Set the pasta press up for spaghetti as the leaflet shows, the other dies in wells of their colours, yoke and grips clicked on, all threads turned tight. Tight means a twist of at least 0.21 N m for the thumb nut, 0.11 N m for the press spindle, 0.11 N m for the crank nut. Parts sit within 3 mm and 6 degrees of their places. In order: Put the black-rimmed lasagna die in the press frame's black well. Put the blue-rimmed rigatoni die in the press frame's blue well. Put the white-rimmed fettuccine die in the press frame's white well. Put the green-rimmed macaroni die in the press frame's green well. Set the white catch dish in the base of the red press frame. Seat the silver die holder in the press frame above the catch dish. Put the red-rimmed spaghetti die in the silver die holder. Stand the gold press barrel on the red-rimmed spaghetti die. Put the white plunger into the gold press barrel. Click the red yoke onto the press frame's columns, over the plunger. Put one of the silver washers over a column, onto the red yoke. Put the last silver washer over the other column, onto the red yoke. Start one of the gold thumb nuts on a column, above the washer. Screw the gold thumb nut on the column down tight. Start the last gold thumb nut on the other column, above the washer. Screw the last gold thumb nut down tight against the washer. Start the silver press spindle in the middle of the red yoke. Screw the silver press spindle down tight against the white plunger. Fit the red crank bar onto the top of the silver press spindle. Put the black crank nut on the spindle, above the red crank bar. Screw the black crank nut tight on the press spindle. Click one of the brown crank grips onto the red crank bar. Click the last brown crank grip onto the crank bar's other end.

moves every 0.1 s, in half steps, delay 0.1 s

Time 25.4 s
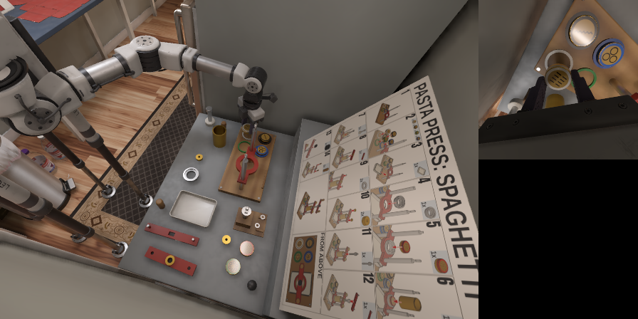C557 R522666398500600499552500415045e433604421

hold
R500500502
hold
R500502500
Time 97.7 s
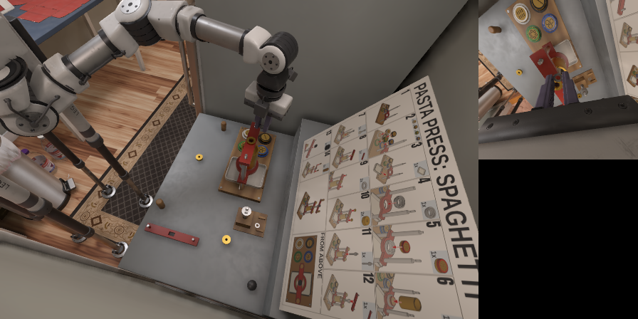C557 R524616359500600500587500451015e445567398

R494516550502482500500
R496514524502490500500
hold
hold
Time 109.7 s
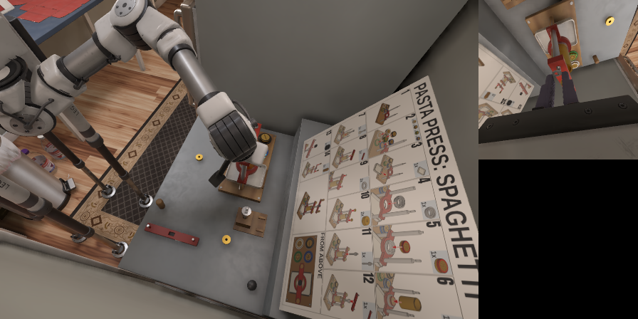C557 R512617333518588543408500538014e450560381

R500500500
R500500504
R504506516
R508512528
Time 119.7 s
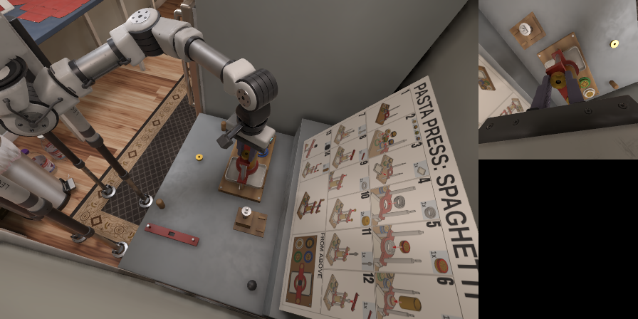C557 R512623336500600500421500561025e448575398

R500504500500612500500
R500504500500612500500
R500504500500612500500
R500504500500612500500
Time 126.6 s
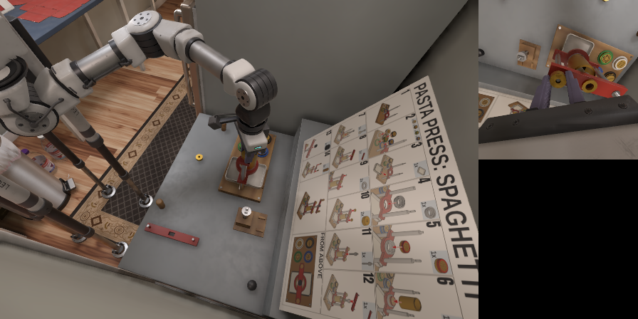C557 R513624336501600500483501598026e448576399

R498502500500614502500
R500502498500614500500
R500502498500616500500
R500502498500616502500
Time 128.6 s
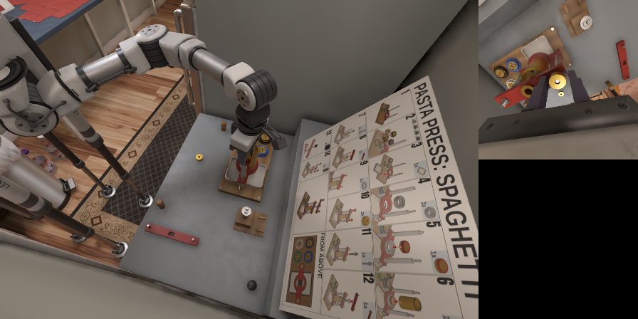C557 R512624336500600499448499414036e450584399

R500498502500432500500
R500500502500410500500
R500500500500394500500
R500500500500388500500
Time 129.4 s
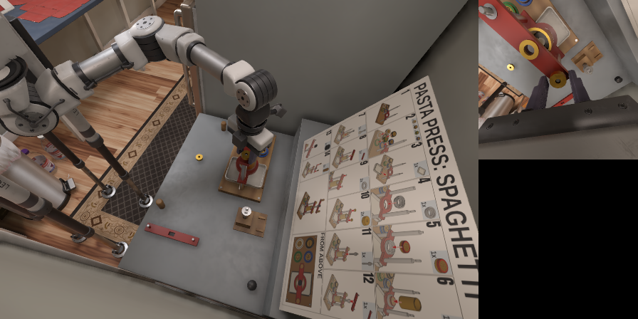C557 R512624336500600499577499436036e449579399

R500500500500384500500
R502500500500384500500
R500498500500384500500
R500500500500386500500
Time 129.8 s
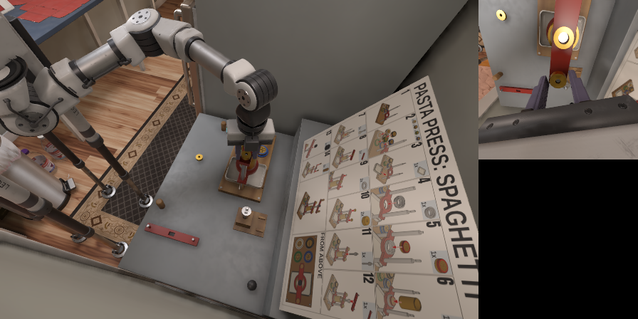C557 R513624336500600499598500518036e448575398

R500500502500386498500
R500500502500384498500
R500498500500384500500e496492500
R500500500500384500500
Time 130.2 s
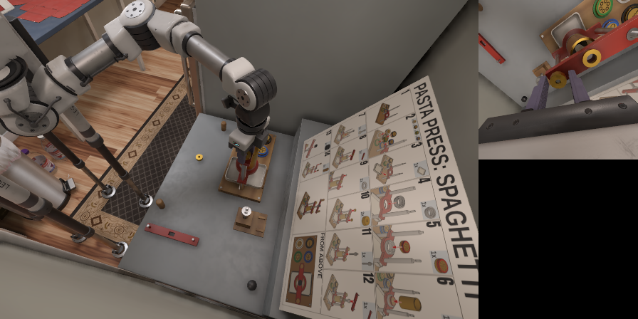C557 R512624336501600499550500587036e446570398

R500502500500384500500e500500500
R500500500500386500500e502508502
R500500500500386500500
R500500500500384500500e500500500
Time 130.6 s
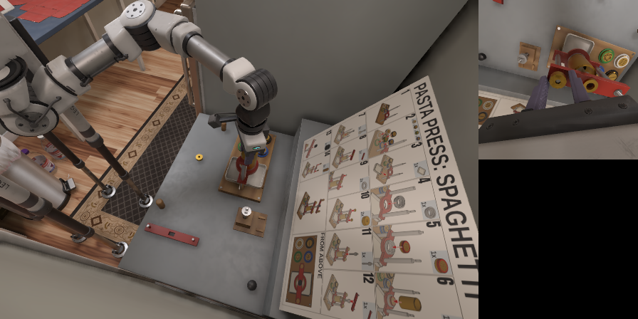C557 R512624336500600499466501594036e446571398

R500498500500384500500e502506502
R500500500500384500500
R500500500500384500500e500500500
R500500500500388500500e502504500
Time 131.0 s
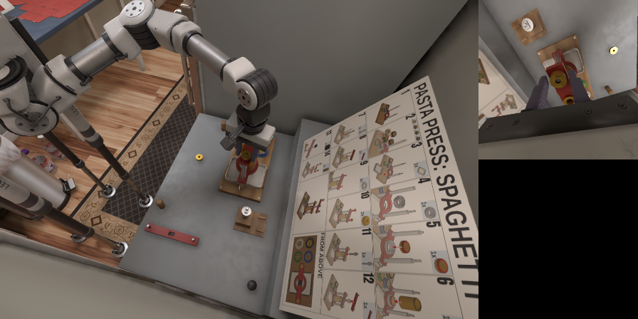C557 R513624336500600499406501534036e446570397

R500500500500398500500
R500500500500410500480
R500500500500432500500
R500500500500456500500
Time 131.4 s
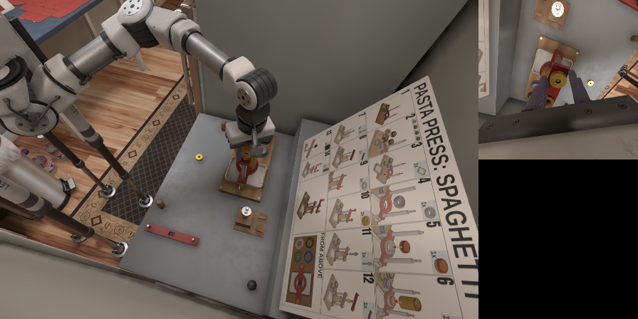C557 R512624336501600499407500463036e446568397

R500500500500478500500
hold
hold
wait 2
R500500500500520500500
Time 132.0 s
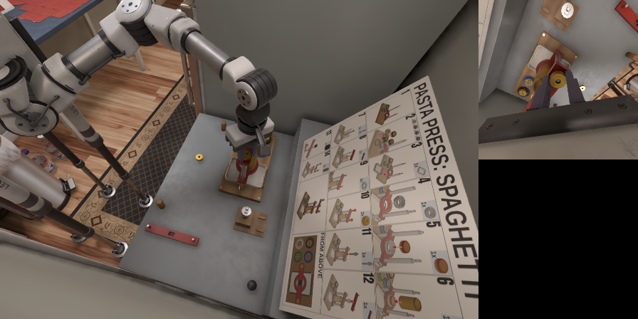C557 R512624336500600499413500450026e445567397

R500500500500546500500
R500500500500572500500
R500500500500590500500e508528506
R500500500500604500500
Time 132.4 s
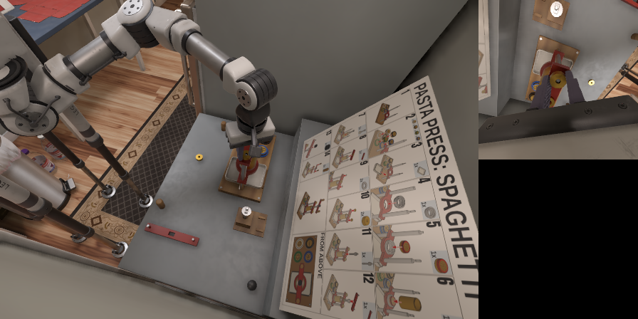C557 R512624336500600499402500480026e446569397

R500500500500612500500
R500500500500614500500
R500500500500616500500
R500500498500616500500
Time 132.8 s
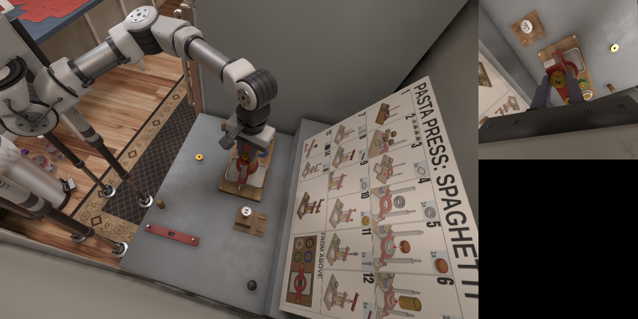C557 R513624336500600499418501557026e447574398

R500500498500616500500
R500500498500616500500
R500500500500616500500
R498500500500616500500
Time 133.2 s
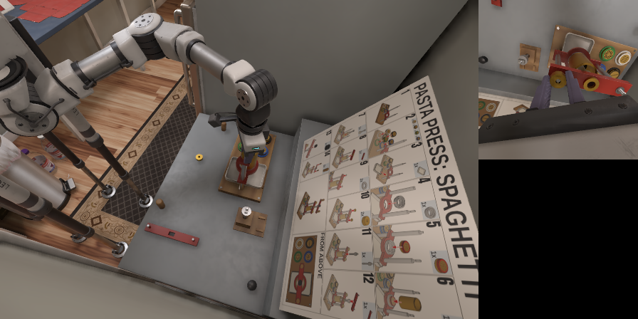C557 R513624336501600500492501600026e449578399

R498500498500616500500
R498500498500616502500
R500500498500616502500e506522498
R500500498500616500500
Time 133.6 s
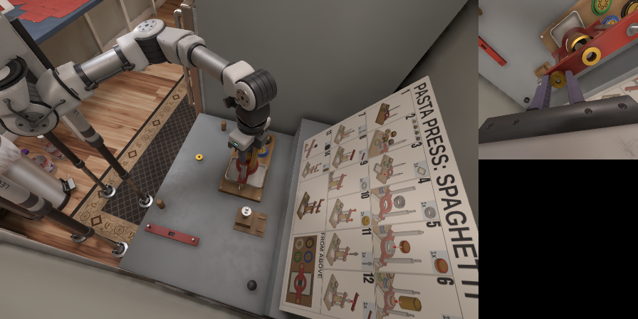C557 R513624336501600499571500571026e449582399

R500500498500616500500
R500500498500616500500e500500500
R500500500500616500500e496488502
R500500500500616500500
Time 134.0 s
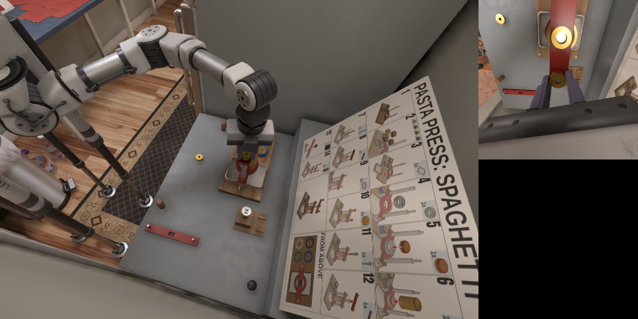C557 R513624336501600500600499491026e450584399

R500502500500614502500
R500502498500614502500
R500500498500616500500e500494498
R500500500500616500500e496488502
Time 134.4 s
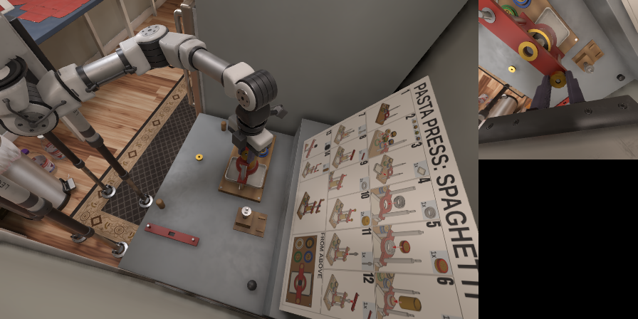C557 R512624336500600499558499418026e450585399

R500500500500614500500
R500500498500604500500
R500500498500590500510
R500500498500568500500
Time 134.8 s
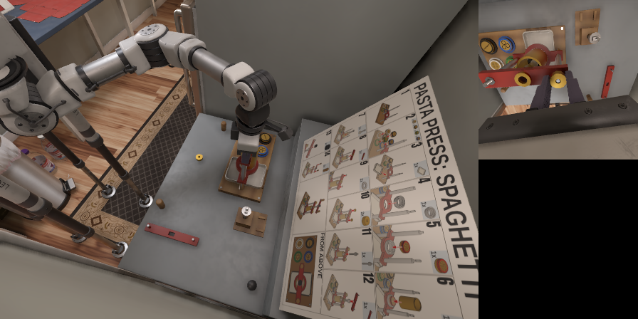C557 R512624336501600499478500402026e450584399

R500500498500542500500
R500500498500502500500
R500500498500464500500
R500502500500430500500
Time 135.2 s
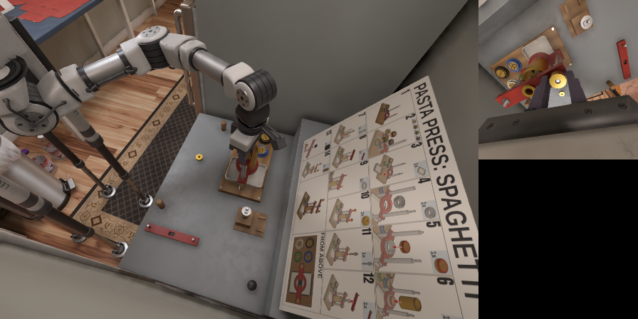C557 R512624336501600499450500414036e450585399

R500500502500408500500
R500500502500396500500
R500500500500388500500
R500500500500384500500
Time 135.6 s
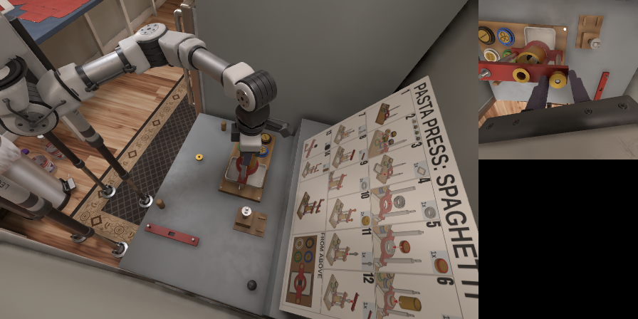C557 R512624336501600500511499401036e450583399

R500500500500384500500
R500498500500386500500
R500500500498386500500
R502500502500384500500e492476500
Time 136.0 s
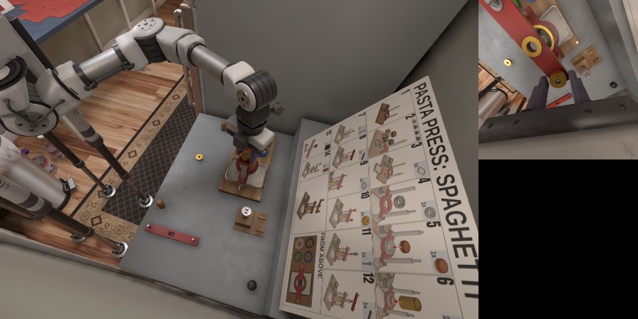C557 R512624336500600500583499444036e449580399

R500498500500384500500
R500498500500384498500
R500500500500384498500
R500500502500384500500
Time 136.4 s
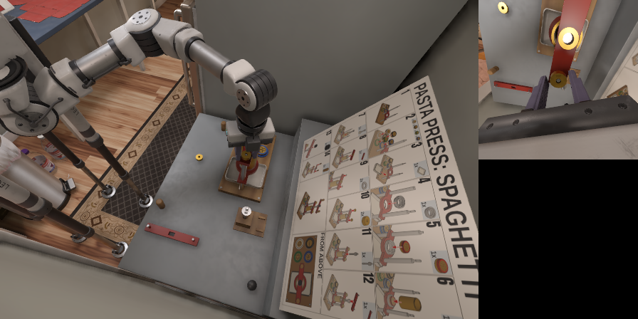C557 R512624336501600499596499528036e448575398

R500500500500386500500
R500500500500386500500
R500500500500384500500e498498500
R500500500500384500500
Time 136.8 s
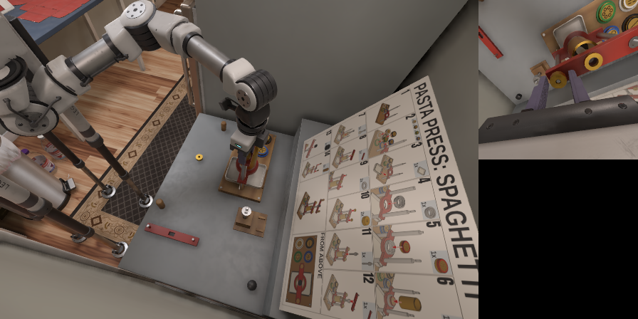C557 R512624336501600500541500591036e446570397

R500500500500384500500e498496500
R500498500500384498500e500502502
R500500500500386500500
R500500500500386500500e502506500
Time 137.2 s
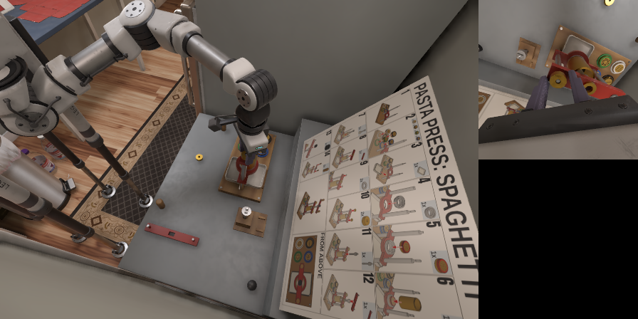C557 R512624336501600499456501590036e446570398

R500500500500384500500e502508502
R500500500500384500500
R500500502500386500500
R500500500500396500500
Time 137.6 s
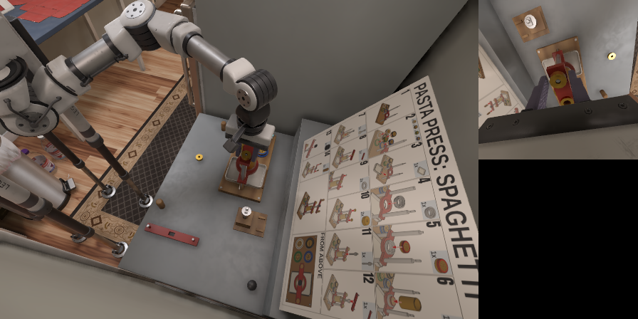C557 R513624336500600499403501525036e446570397

R500500500500410500480
R500500500500434500500
R500500500500456500500
R500500500500478500500
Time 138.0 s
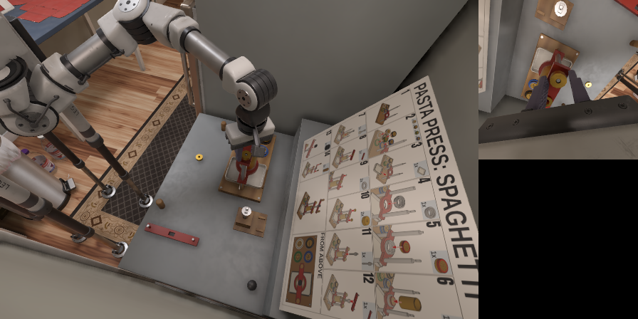C557 R512624336501600499409500459036e445565396

hold
hold
hold
hold
R500500500500520500500
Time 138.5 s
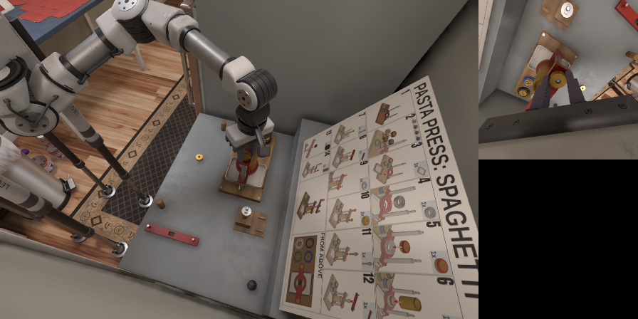C557 R512624336500600499413500451027e445564396

R500500500500546500500
R500500500500570500500
R500500500500590500500
R500500500500604500500e508530510
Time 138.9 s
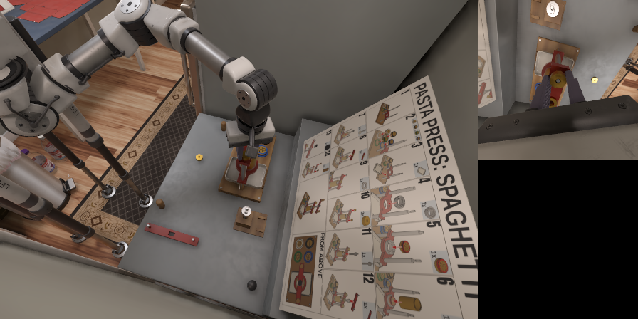C557 R512624336500600499401500488027e445566396

R500500500500612500500
R500500500500614500500
R500500498500616500500
R500500498500616500500
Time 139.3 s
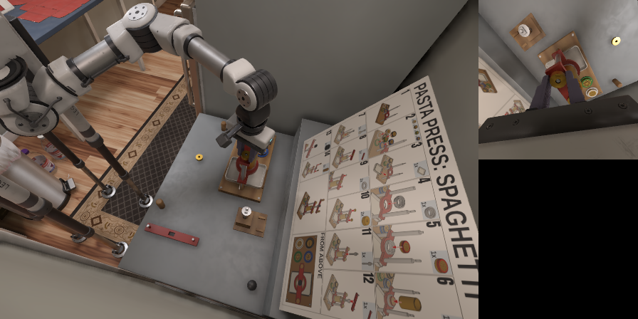C557 R513624336501600499425501566027e447572398

R498500498500616500500
R498500500500614500500
R498500500500614500500
R498500500500616500500
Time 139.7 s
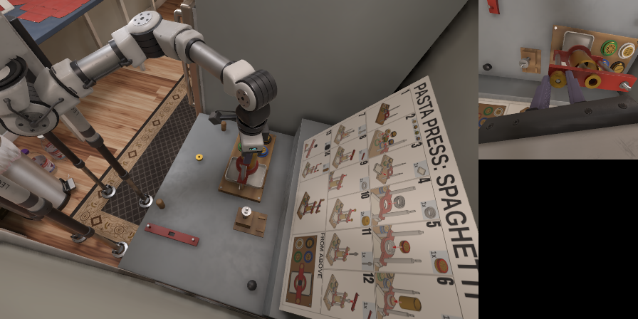C557 R513624336501600499502501600027e448576399

R498500498500616500500
R498500498500616500500
R498500500500616500500
R498500500500616500500e506522500
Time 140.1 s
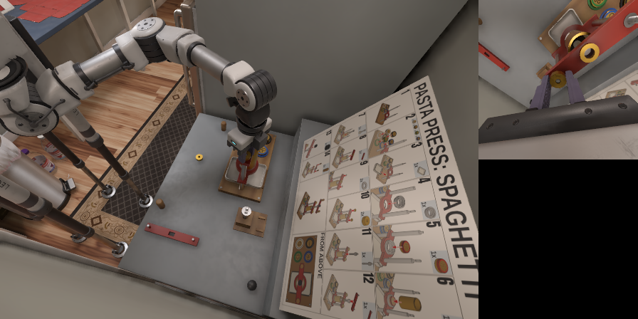C557 R513624336501600499578500563027e449580399

R498500500500614500500
R500500500500614500500
R500500500500616500500
R500500500500616500500e502502498
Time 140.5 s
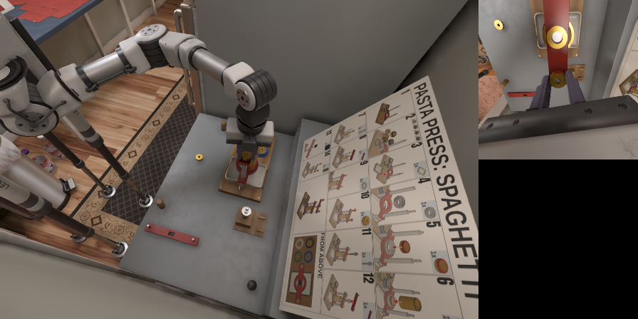C557 R513624336501600499598499481027e450584399

R500500500500616500500e498486498
R500500500500616500500
R500502500500614500500
R500502498500614500500
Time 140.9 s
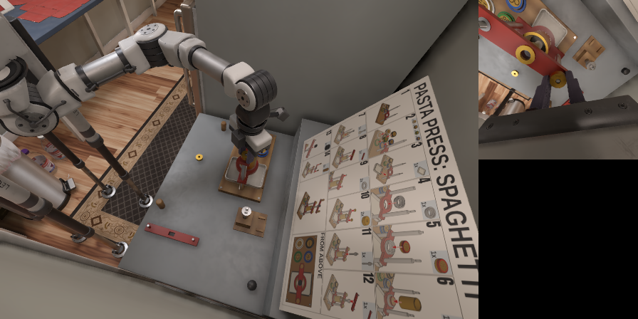C557 R512624336500600499549499413027e450584399

R500502498500614500500
R500502498500604500500
R500500498500590500510
R500502498500566500509
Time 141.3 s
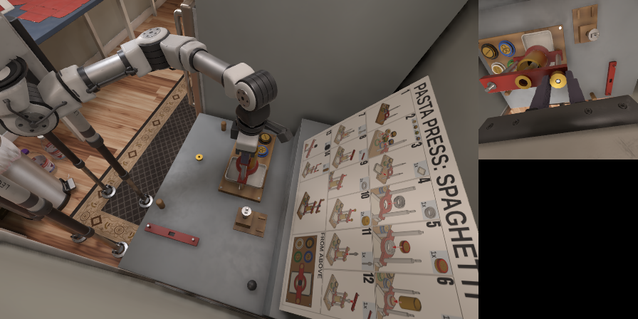C557 R512624336500600499471499404027e450586399

R500502498500542500500
R500502498500504500500
R500500500500466500500
R500498500500436500500
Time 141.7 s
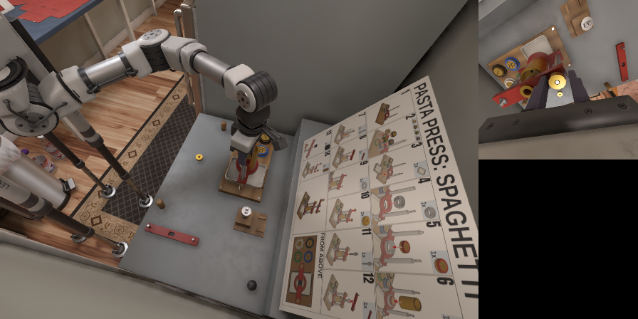C557 R512625336500600499454499411036e451587399

R500498500500416500500e492462500
R500500502500402500500
R500498502500394500500
R500500500500392500500
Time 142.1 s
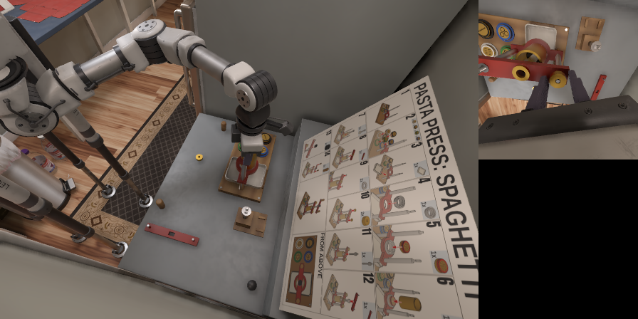C557 R512624336500600499518499402036e449581399

R502500500500392500500
R500500500500392500500
R500500500500392500500
R500500500500394500500
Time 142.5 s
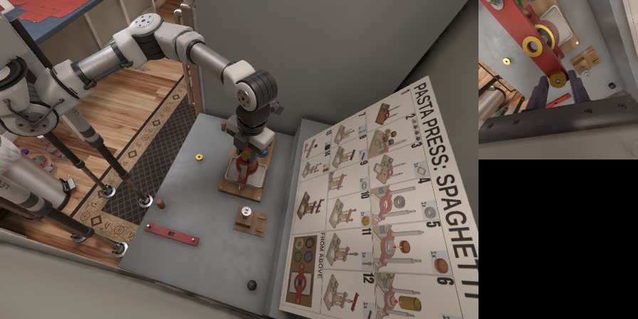C557 R512624336500600499584499446036e448578399

R500500500500394500500e498492500
R500500500500392500500
R500500500500392500500
R500500502500392500500
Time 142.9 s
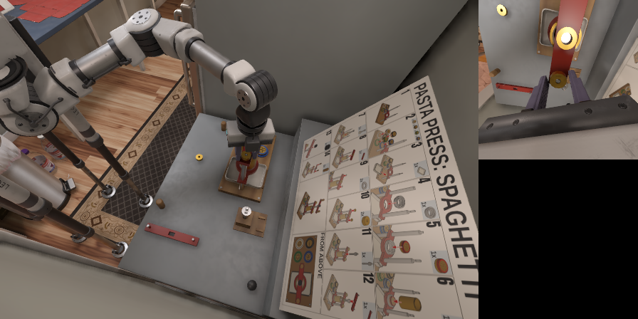C557 R513624336500600499597500523036e448575398

R500498502500392498500
R500500500500392500500
R500500500500392500500
R500500500500392500500e498490496
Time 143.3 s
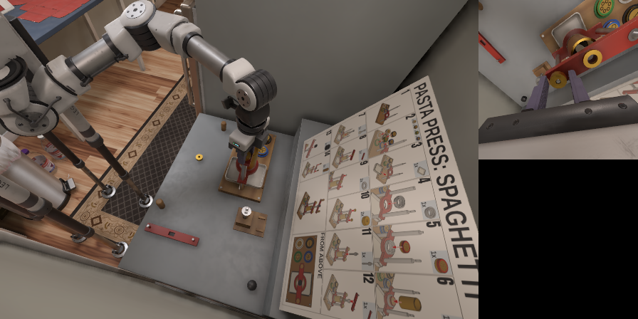C557 R512624336500600499550501587036e446571398

R500498500500392500500e504512502
R500500500500392500500
R500500500500392500500e498492498
R500500500500392500500e502506500
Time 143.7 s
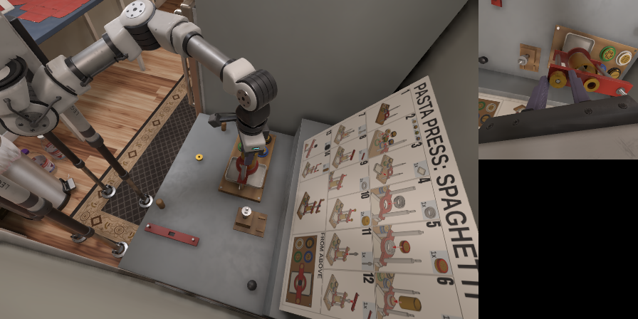C557 R513624336501600499471501596036e446570398

R500500500500394500500
R500500500500404500500e498492498
R500500500500418500480e500498500
R500500500500438500500
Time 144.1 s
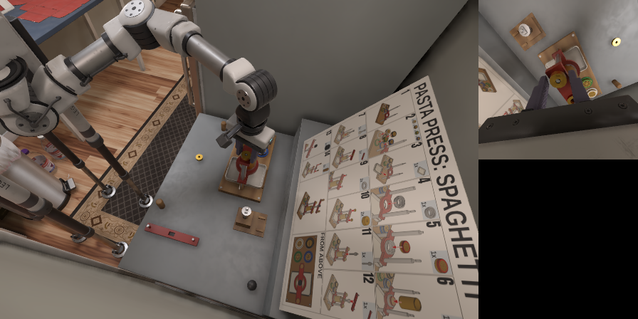C557 R512624336501600499413501550036e446570397

R500500500500458500500
R500500500500480500500
R500500500500494500500
hold
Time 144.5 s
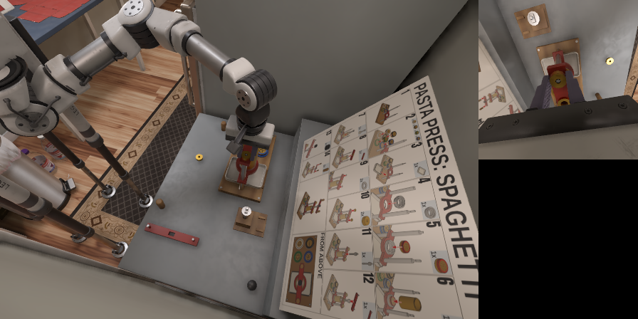C557 R513624336501600499403501526026e446569397

hold
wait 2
R500500500500520500500
R500500500500542500500
R500500500500564500500e506520504
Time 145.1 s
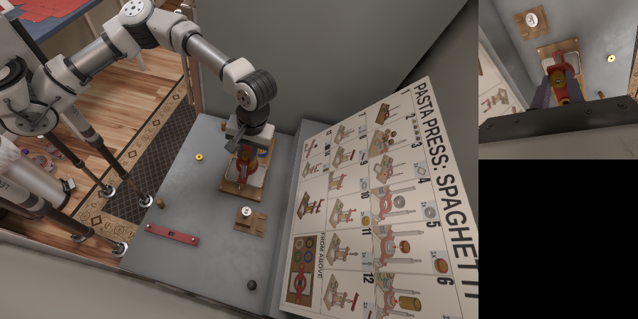C557 R513624336501600499406501535026e446569397

R500500500500580500500
R500500500500594500500
R500500500500602500500
R498500498500604500500
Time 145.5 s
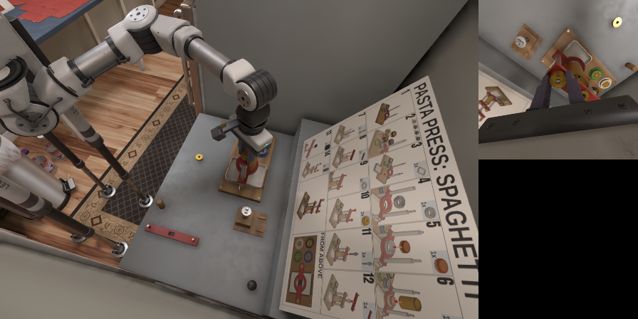C557 R513624336501600499445501584026e447573398

R498500498500604500500
R498502500500604500500
R498502500500604500500
R498502500500604500500
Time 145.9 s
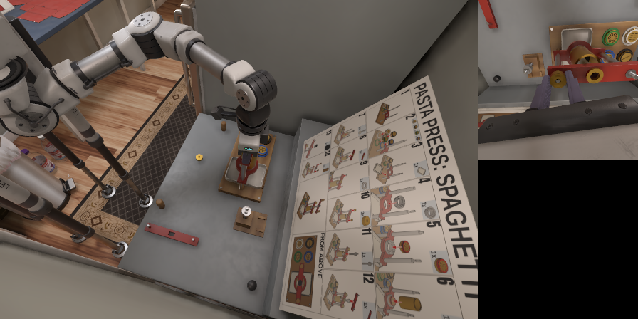C557 R513624336501600499520501598026e448577399

R498502500500604500500
R498502500500604500500
R498502500502604500500
R498502500502604500500
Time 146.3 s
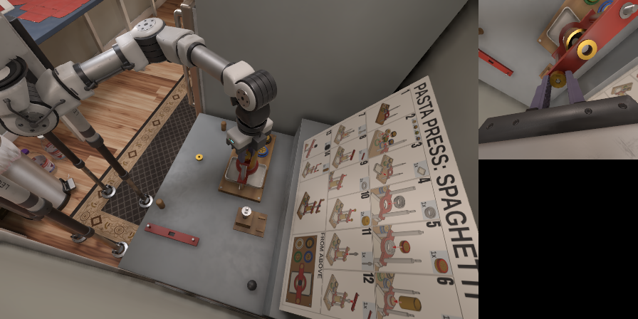C557 R513624336501600499584500555026e449581399

R498502500500602500500
R500502500500586500500
R500502500500566500500e504516500
R500502500500556500500
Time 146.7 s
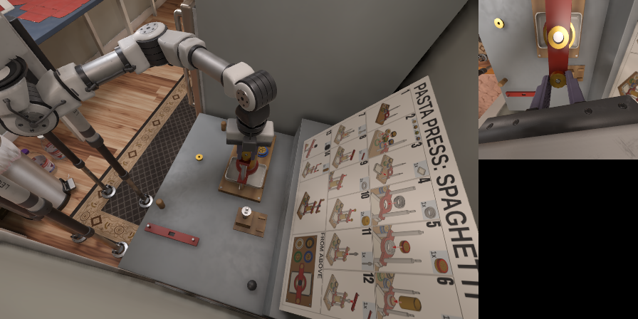C557 R513624336501600499599499489026e450583399

R500502500500556500500
R500502500500556500500
R500502500500556500500
R500502500500556500500
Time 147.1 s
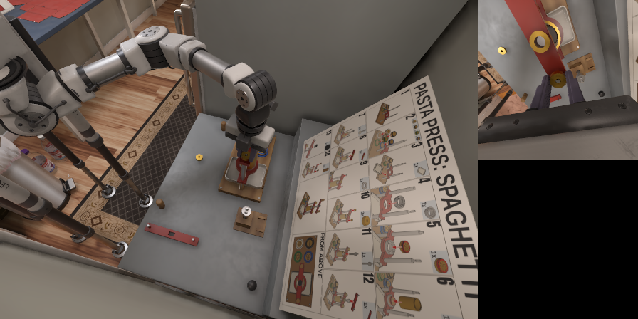C557 R512624336501600499586499450026e450585399

R500502500500556500500e496482500
R500502500500556500500
R500502500500552500500
R500502500500540500500
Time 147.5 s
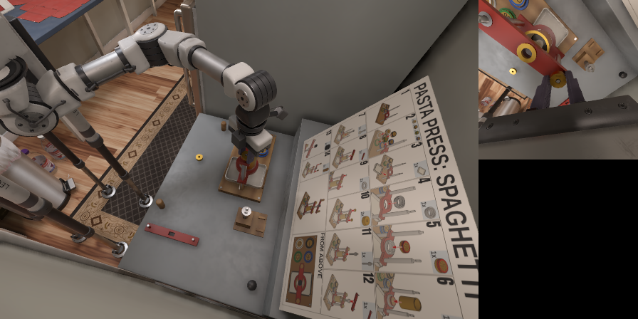C557 R512624336501600499559499419026e450583399

R500502498500528500500
R500500500500496500500
hold
hold
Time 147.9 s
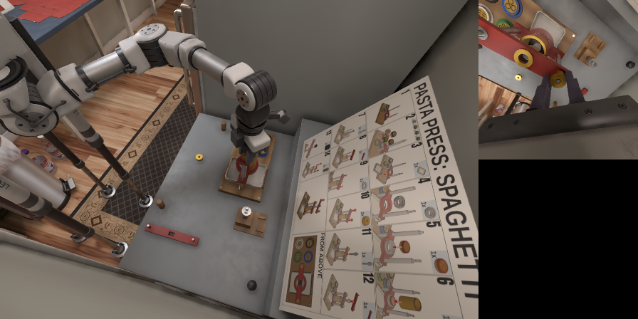C557 R512624336501600499551499414026e450584399

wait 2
R500500500500506500500
R500500500500510500500
R500500500500512500500
R500500500500512500500
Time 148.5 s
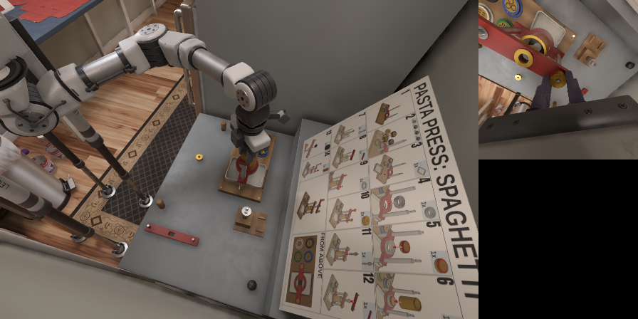C557 R512624336501600499549499413026e450584399

R500500500500510500500
hold
hold
R500500500500502500510
